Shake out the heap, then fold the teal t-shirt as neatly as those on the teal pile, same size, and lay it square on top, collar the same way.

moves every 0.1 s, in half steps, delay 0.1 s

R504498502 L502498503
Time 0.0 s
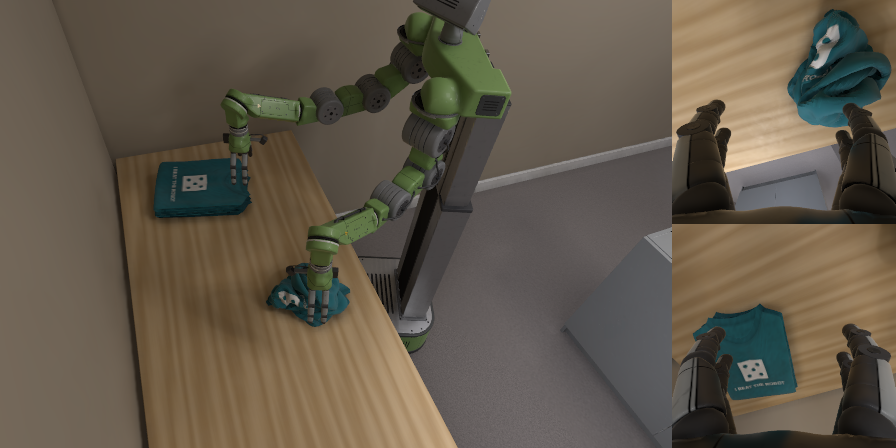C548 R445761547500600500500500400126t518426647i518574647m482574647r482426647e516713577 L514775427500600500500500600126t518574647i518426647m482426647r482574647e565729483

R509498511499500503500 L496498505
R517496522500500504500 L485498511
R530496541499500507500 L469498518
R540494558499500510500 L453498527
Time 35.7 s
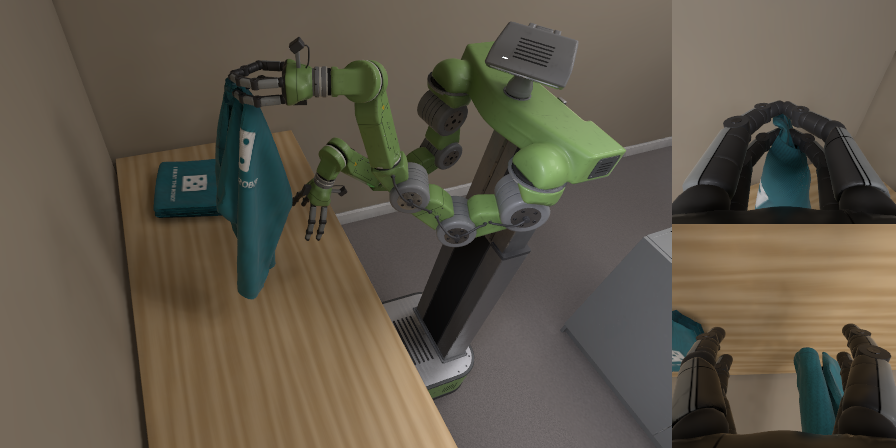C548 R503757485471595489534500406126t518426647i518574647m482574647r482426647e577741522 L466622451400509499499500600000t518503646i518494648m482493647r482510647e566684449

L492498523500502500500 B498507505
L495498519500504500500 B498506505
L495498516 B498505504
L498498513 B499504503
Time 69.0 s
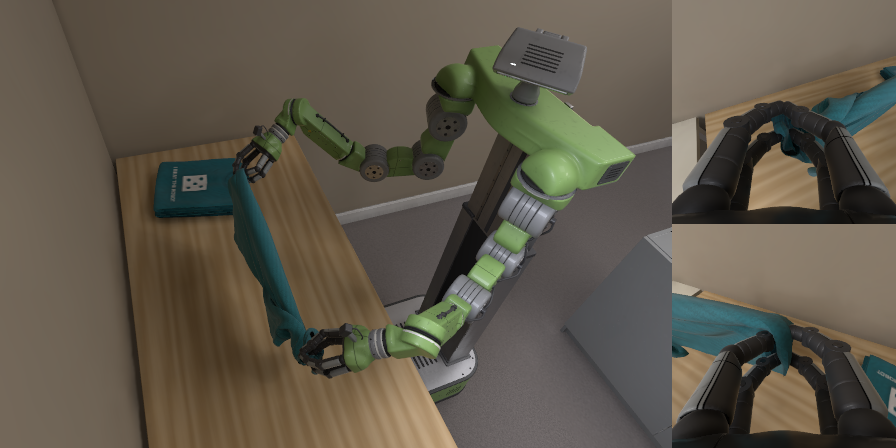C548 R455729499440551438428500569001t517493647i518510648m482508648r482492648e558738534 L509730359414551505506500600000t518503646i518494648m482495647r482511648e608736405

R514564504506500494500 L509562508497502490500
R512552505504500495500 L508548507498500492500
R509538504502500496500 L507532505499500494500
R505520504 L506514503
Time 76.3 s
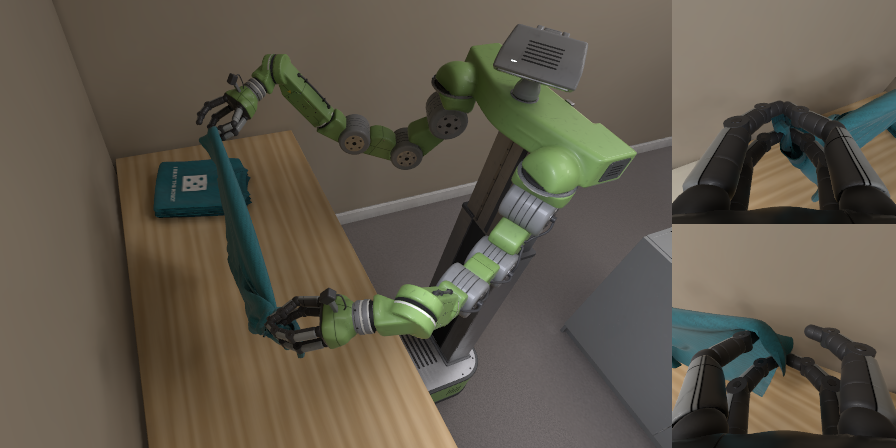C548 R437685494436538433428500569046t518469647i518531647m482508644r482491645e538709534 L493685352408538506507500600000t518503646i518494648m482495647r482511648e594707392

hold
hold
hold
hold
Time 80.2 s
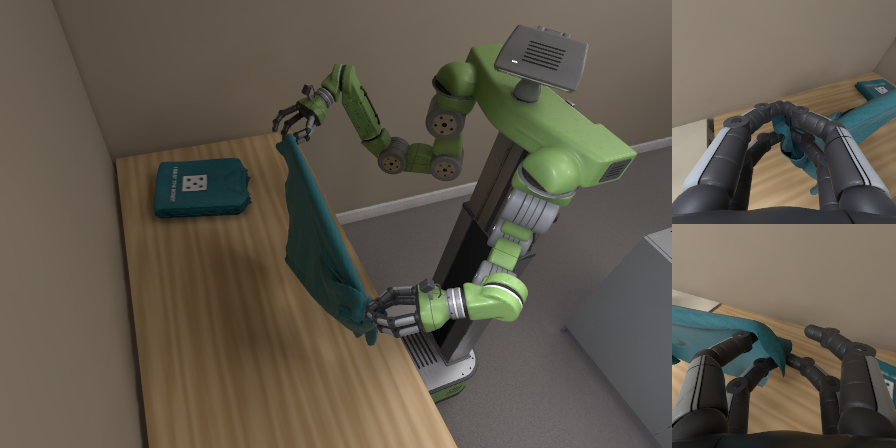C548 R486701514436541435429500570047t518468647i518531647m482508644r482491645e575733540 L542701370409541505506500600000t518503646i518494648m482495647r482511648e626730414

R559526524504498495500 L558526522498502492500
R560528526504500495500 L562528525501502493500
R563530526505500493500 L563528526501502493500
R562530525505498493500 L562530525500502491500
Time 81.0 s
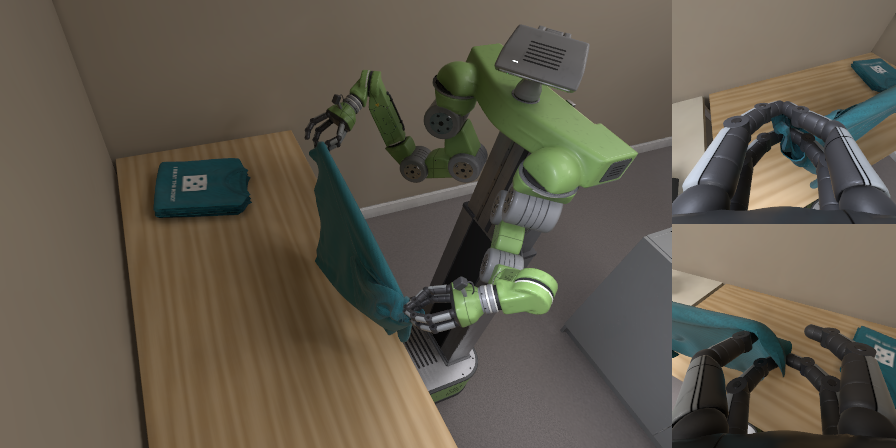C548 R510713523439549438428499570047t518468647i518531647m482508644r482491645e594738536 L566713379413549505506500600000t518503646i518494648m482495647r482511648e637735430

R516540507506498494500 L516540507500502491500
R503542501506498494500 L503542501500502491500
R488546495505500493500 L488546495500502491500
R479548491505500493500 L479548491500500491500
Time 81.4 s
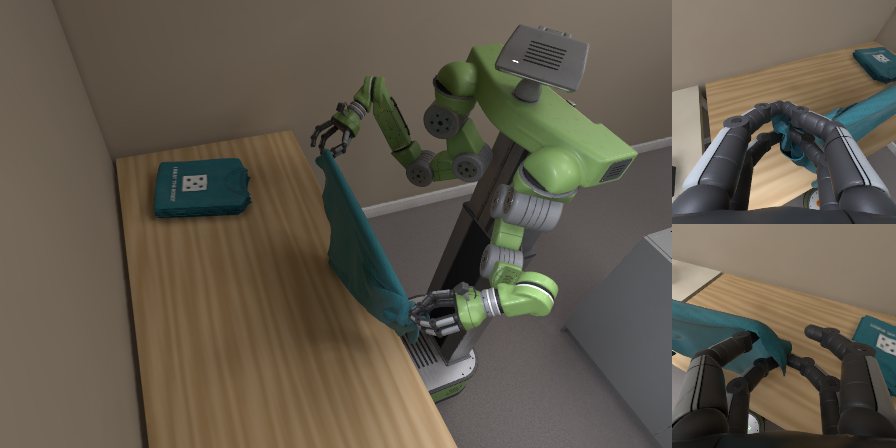C548 R513722525441554439428500569047t518468647i518531647m482508644r482491645e599740534 L569722381416553506506500600000t518503646i518494648m482495647r482511648e638737435

R471552489506500494500 L471550489500500491500
R465552487504500495500 L465552487498500492500
R464550486504500495500 L464550486498500492500
R465550487504500495500 L464550486499500494500
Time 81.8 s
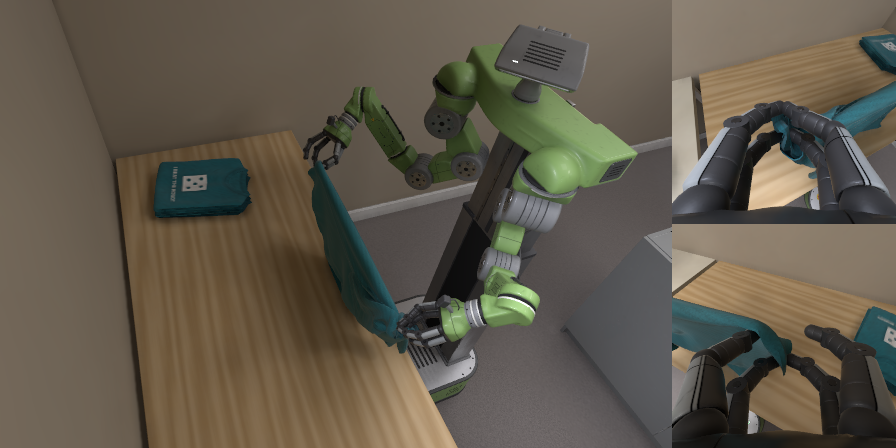C548 R508733522444558441428500569047t518468647i518531647m482508644r482491645e598744534 L563732378419558506507499600000t518503646i518494648m482495647r482511648e637740433

R465546487505502497500 L466546485500500496500
R465544487 L467544486498498497500
R465542487 L467542486
R466542489500500500500 L467542486
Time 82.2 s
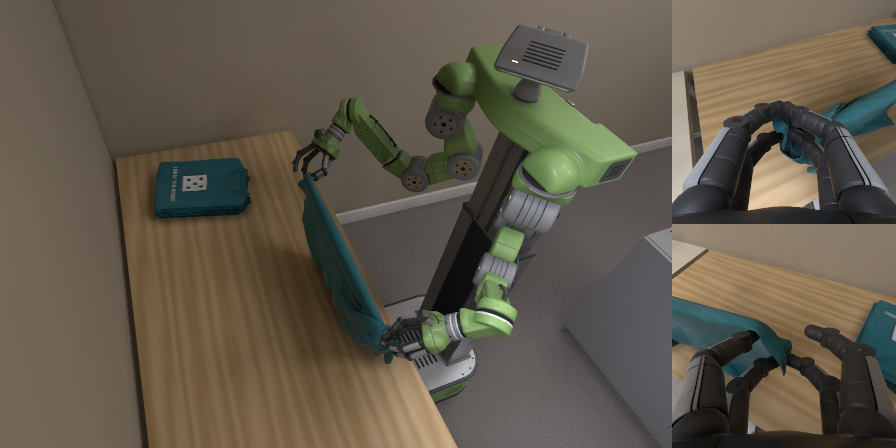C548 R500743519446562443428500569047t518468647i518531647m482508644r482491645e595747534 L556743375421562506507499600000t518503646i518494648m482495646r482511648e635744431

R465540487 L464540486
R464540486 L463540484500500500500
R463538487 L463540484499500498500
R463538487500502500500 L463538484
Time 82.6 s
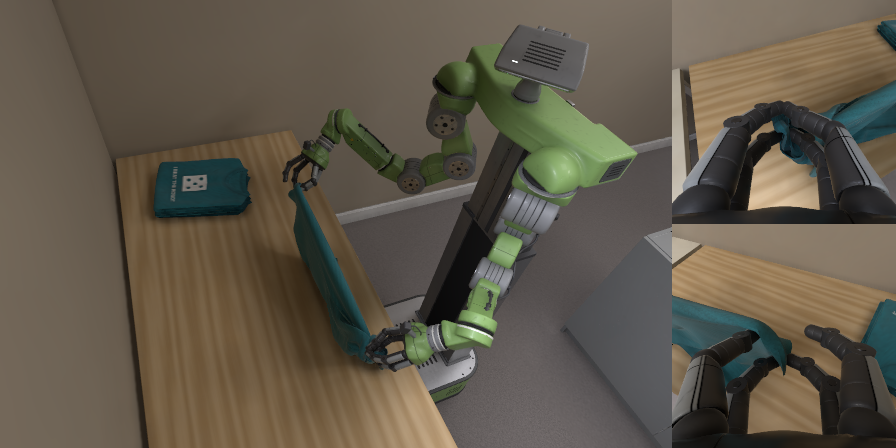C548 R492752516446562443428500569047t518468647i518531647m482508644r482491645e591749535 L548752372422562506507499600000t518503646i518494648m482495647r482511648e633746428

R462538485 L462538485
R460538486 L462536485
R460536486502500499500 L461536483
R460536486 L461536483
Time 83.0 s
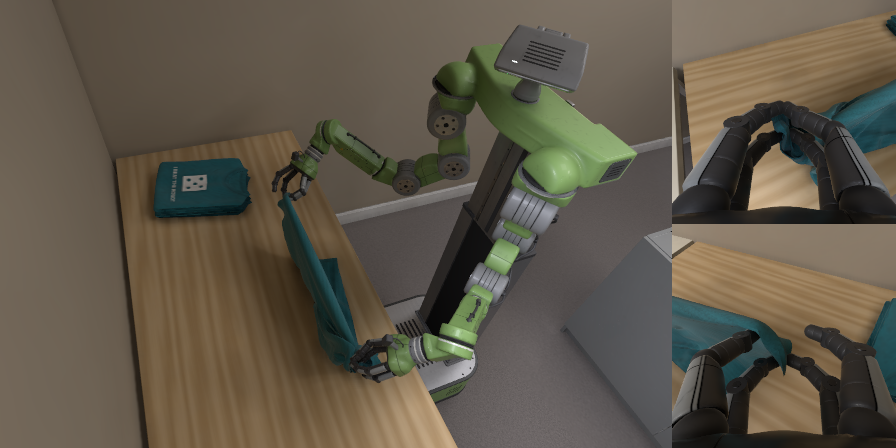C548 R483760513446563444428500569047t518468647i518531647m482508644r482491645e587751535 L539760369422563506507499600000t518503646i518494648m482495646r482511648e629748425

R460536486 L461536483499500498500
R460536486 L461536483
R460536486 L461536483
R459536484500502500500 L461538483
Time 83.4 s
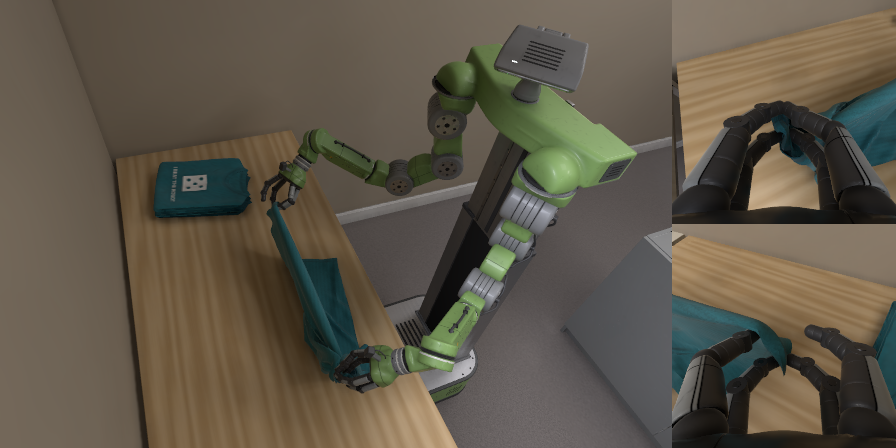C548 R474769510447564444427500569047t518468647i518531647m482508644r482491645e580752535 L530768366423564506507499600000t518503646i518494648m482495646r482511648e624749420

R459536484 L461536483
R460536486 L459536484
R463538487 L461536483
R463538487499502503500 L461538483
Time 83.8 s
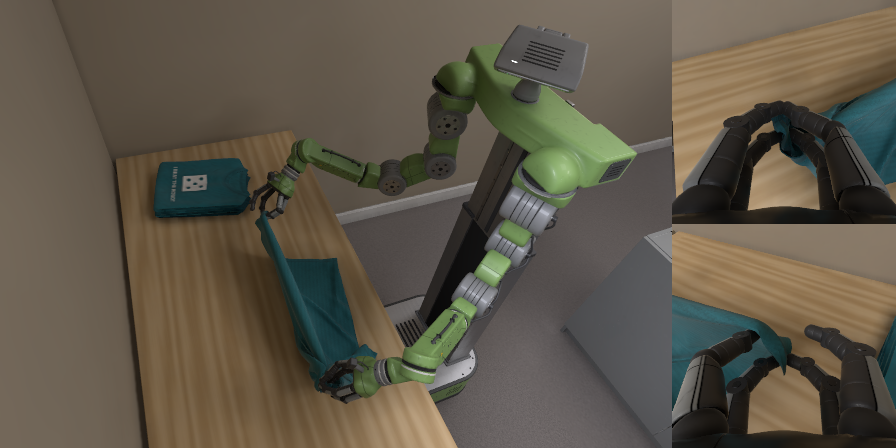C548 R465777506447564444428501569047t518468647i518531647m482508644r482491645e574752534 L521777362423564506507499600000t518503646i518494648m482495646r482511648e619749416

R460536486 L463536484499498503500
R460536486498500504500 L463536484
R460536486 L461536483499498503500
R461538488497502502500 L461536483
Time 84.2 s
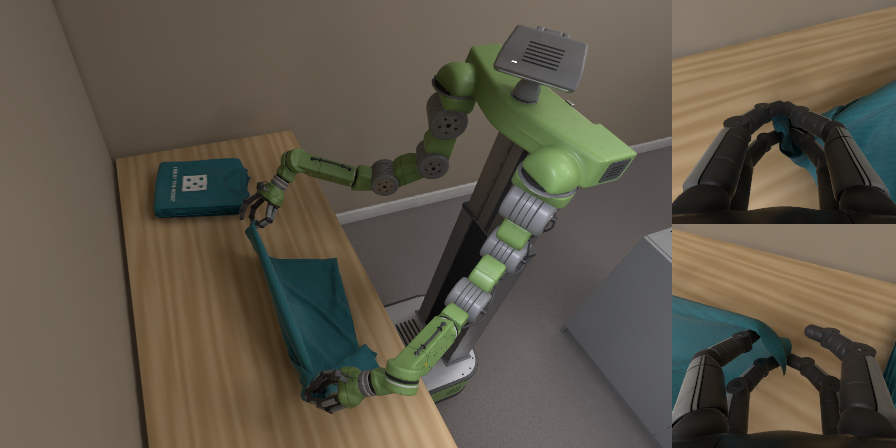C548 R457785503447563444428500569047t518468647i518531647m482508644r482491645e567752533 L513785359423563506507499600000t518503646i518494648m482495646r482511648e614749412

R460536486498502504500 L461536483498500504500
R460536486 L461536483
R460534486498502504500 L461536483500498504500
R460536486 L461536483500498504500
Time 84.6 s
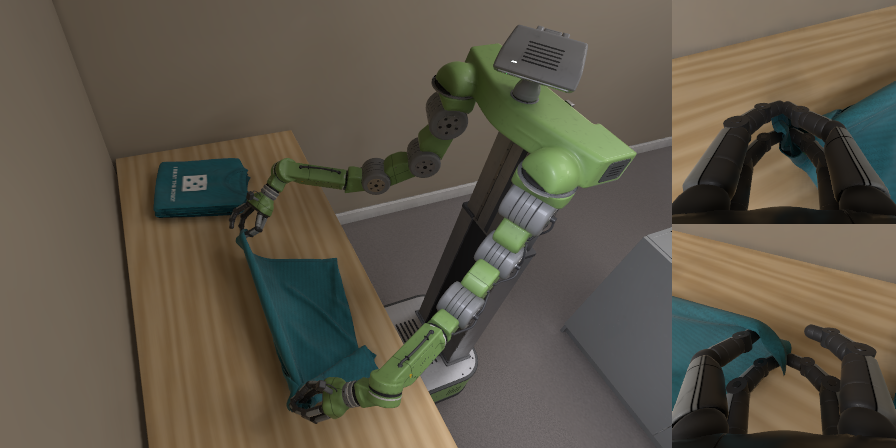C548 R448793499446562443428500569047t518468647i518531647m482508644r482491645e559750533 L504793356422562506507500600000t518503646i518494648m482495647r482511648e607747407

R460536486497500502500 L461536483
R460534486 L460534481499500503500
R461534488497502502500 L462532482499500503500
R464532488 L465530483499498503500
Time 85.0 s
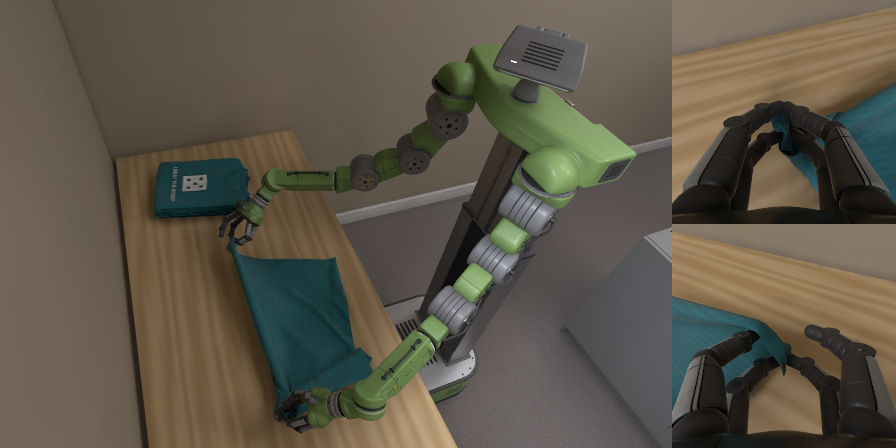C548 R439801496445560442427500569047t518468647i518531647m482508644r482491645e549745532 L495801352420560506507499600000t518503646i518494648m482495647r482511648e599743400

R472524491499502503500 L473524488499498503500
R480514493 L484514493e451432459
R492506498e466464496 Le465444471
Re478476498 L504496500
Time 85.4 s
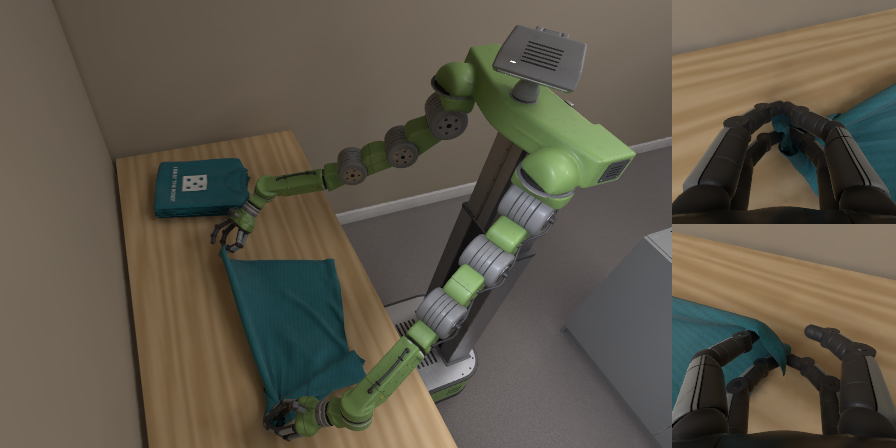C548 R432807493444559442428500569047t518468647i518531647m482508644r482491645e538738531 L488807350419558506507499600000t518503646i518494648m482495646r482511648e589732392

hold
hold
hold
hold
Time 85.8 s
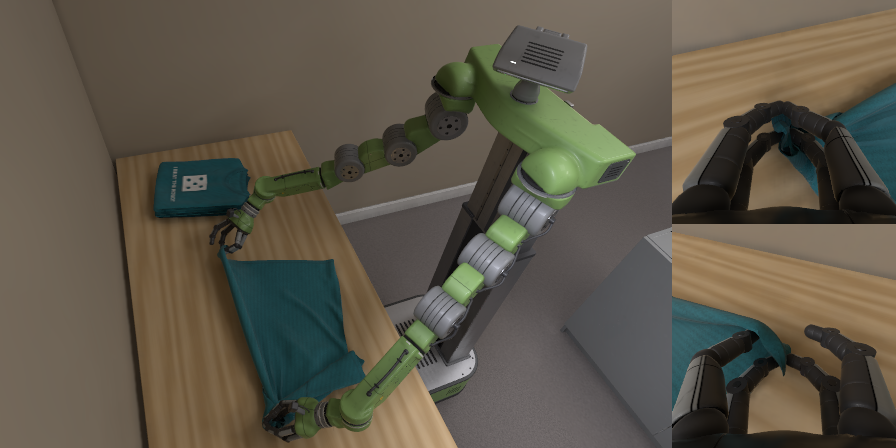C548 R432808493444559442428500569047t518468647i518531647m482508644r482491645e536735531 L488807349419559506507500600000t518503646i518494648m482495646r482511648e587729390

hold
hold
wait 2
Rt501506499i500495500m500503499r500497499
Rt501504499i500498500m500526502r500475501 Lt500483489i500531480m500527483r500468481
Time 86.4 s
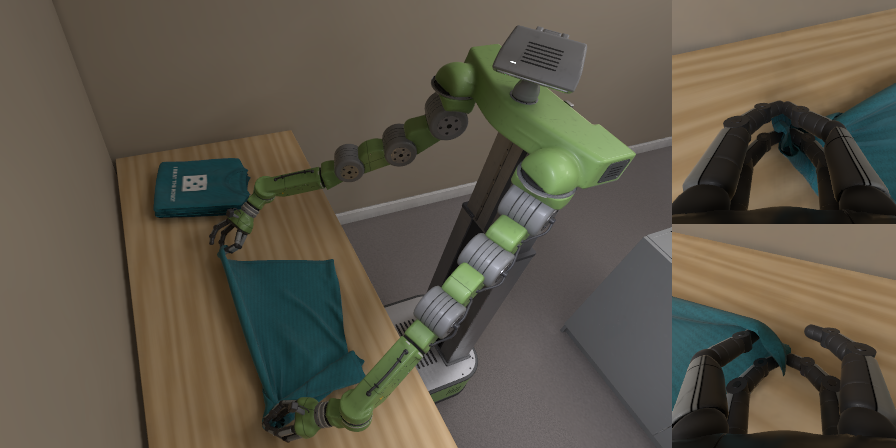C548 R432808493444559442428500569047t518468647i518531647m482508644r482491645e536735531 L488807349419559506507500600000t518503646i518494648m482495646r482511648e587729390

Rm500530502r500471501 Lt500504497i500505493m500503495r500492493
Rm500520502r500480502 Lt500521500i500481498m500481500r500513498
Rt500499500m500504500r500496501 Li500476499m500476500r500519499
Rm500496500r500504500 L505496504t500519502m500475501r500521501
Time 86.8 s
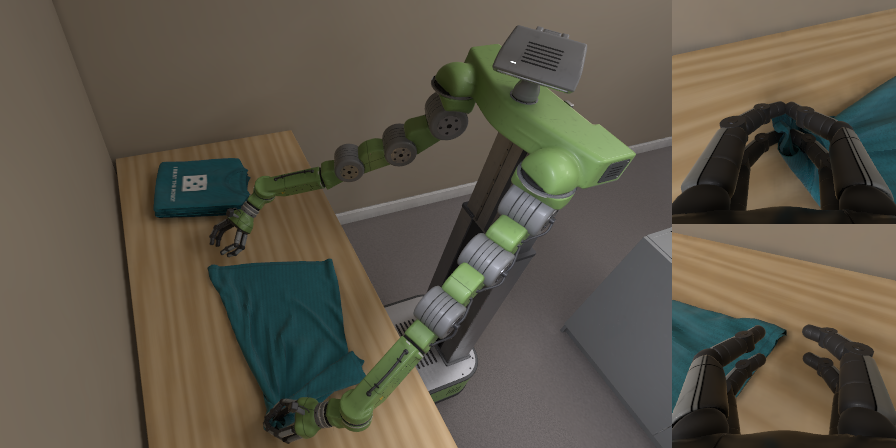C548 R432807493444559442428500570041t519472646i518529647m482533646r482467646e536735531 L488807349419559506507500600001t518511645i518493645m482491645r482512645e587729390

Rr500504500 Li500488501m500487501r500511501
Lm500497500r500503500
Rr500501500 Lt500501500r500499500
L505496504m500502500
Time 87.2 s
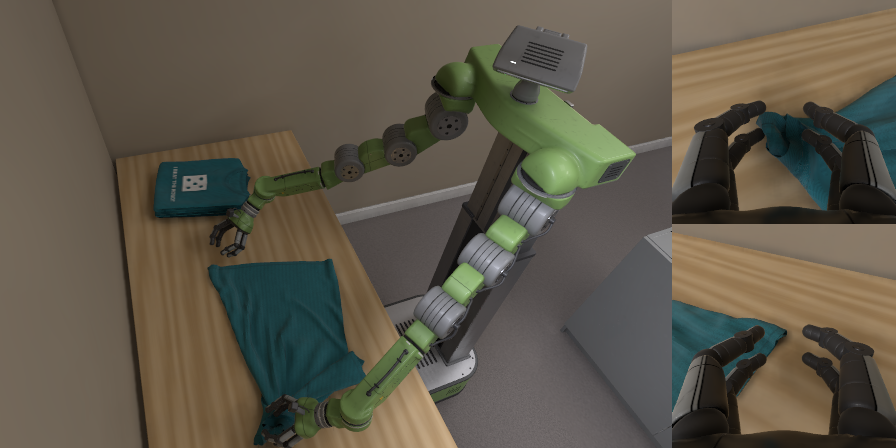C548 R432807493444559442428500570042t519471646i518529647m482529646r482470646e536735531 L488807349419559506507500600042t518529647i518471647m482470646r482530647e587729390

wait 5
R507496501
hold
hold
hold
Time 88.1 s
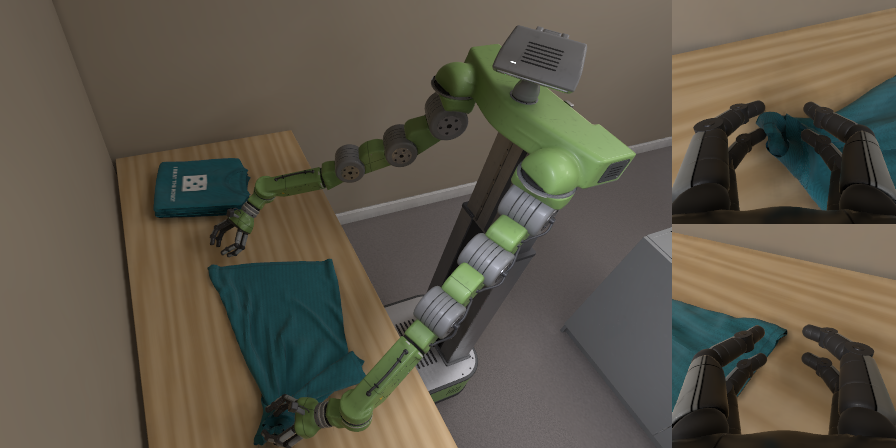C548 R432807493444559442428500570042t519471646i518529647m482529646r482470646e537736531 L488807349419559506507500600042t518529647i518471647m482471647r482529647e587729390

hold
R510482510 L512484500
R516466521 L522468499501500502500e541550527
R529448534 L541448500
R537436541 L558436504
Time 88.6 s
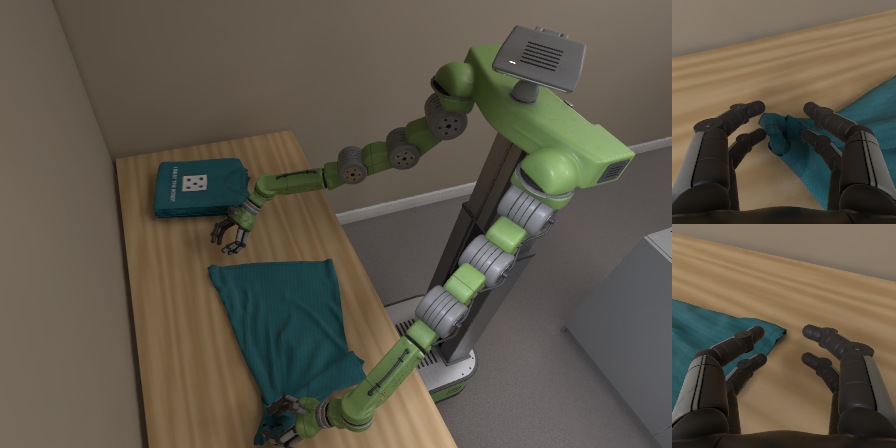C548 R433805495444559442428500570042t519471646i518529647m482529646r482470646e541738532 L489805348419558506507499600042t518529647i518471647m482471647r482529647e590732392

R547442535504496500500 L561436502496502498500
R549452521509492500500 L559452506493506492500
R552466507518490499500 L551466508489510488500
R555474499524486498500 L547474515483514482500
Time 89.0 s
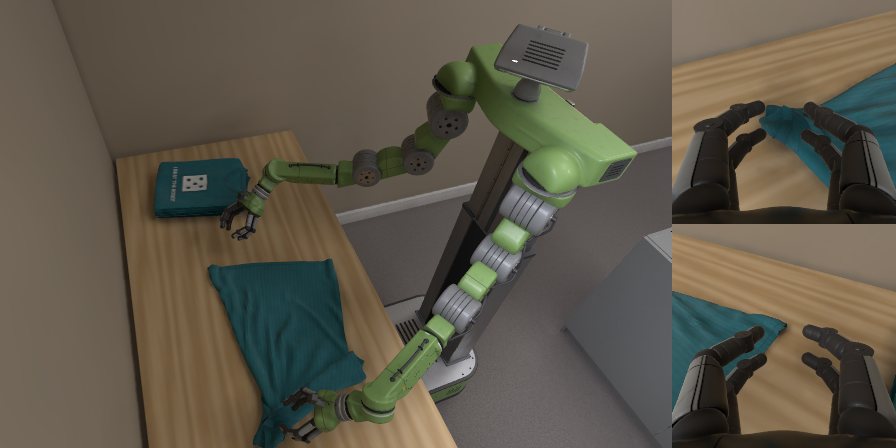C548 R442793502445561443427497568042t519471646i518529647m482529646r482470646e553743534 L501793349421561505508502600042t518529647i518471647m482471647r482529647e603741401

R563476494529484498500 L545478523481516479500
R568478494530482497500 L545478530480516477500
R572480494530484497500 L544480537480516477500
R574482493530484497500 L543482544480518477500
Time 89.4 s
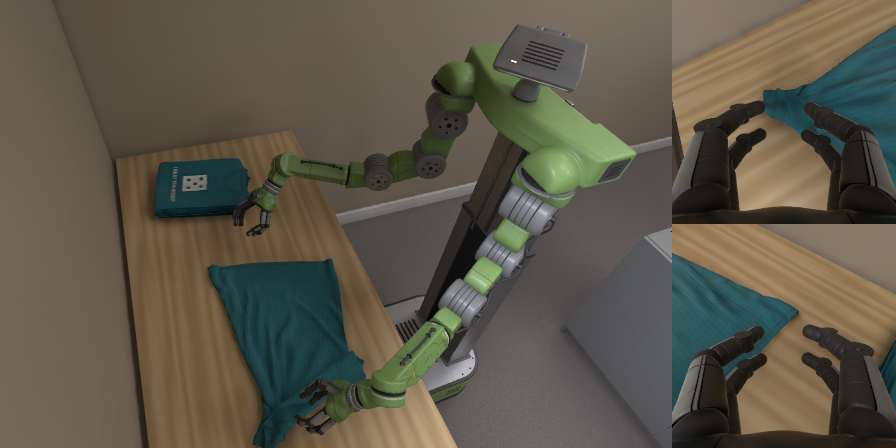C548 R454789502451572451420486559042t519471646i518529647m482529646r482470646e563745532 L510789353430571504519513597042t518529647i518471647m482471647r482529647e608741406

R577484491530482497500 L541484548480518477500
R579488490529482495500 L541486548480516477500
R582490490528484496500 L541490548480516477500
R584492489530484497500 L541492548482516476500
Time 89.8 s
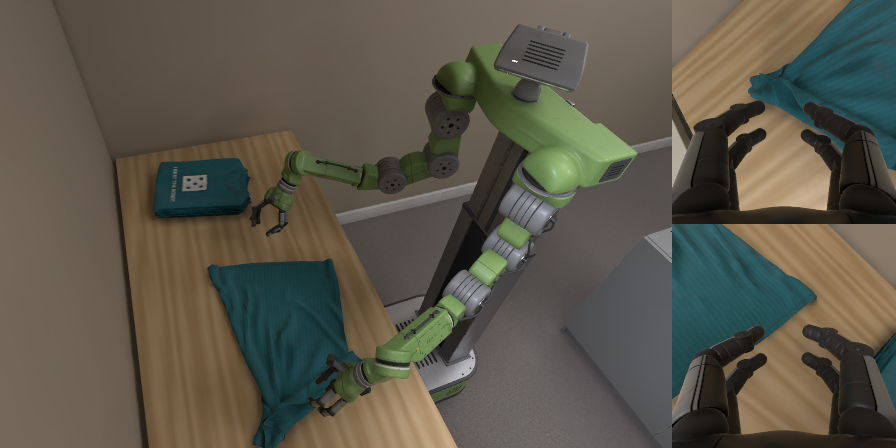C548 R470785500457582462414477546042t519471646i518529647m482529646r482470646e573745529 L520786362442582499532523592042t518529647i518471647m482471647r482529647e612742414

R584494489530482497500 L543494547482516476500
R584498489529482495500 L546496545483518478500
R585500491525478491500 L547500542487522477500
R583502492519474489500 L548502540493524479500
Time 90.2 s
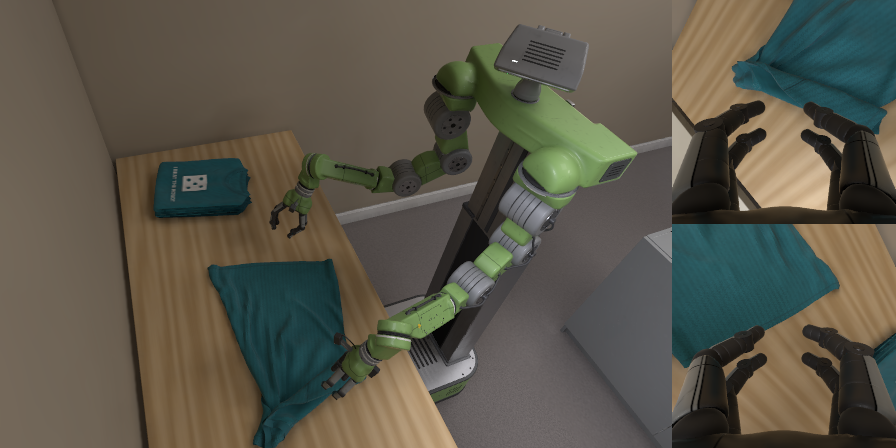C548 R487784499462589475410470530042t519471646i518529647m482529646r482470646e585746528 L529784371455589493546529584042t518529647i518471647m482471647r482529647e617742422

R585506491515472487500 L551506538497526479500
R587510492514472485500e534504504 L551508538497528479500
R589510491516472484500e535500505 L551510538500528479500e506502506
R590514493516472484500e517500502 L554512538500528479500e515498514
